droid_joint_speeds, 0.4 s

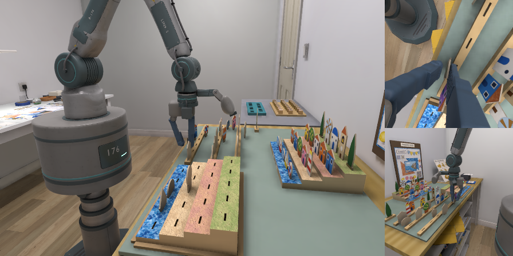R joints -7 31 126 0 23 74, 453 53 47, 0 0 -100, 92 40 0, 14. Torso joints 170. Base. Camera 822 -616 335, -45 85 -29, 89 46 -3

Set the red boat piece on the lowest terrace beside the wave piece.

[0.00, 0.03, 0.01, 0.00, -0.04, 0.00, 0.84, 0.000, 0.000, 0.000, 0.000]
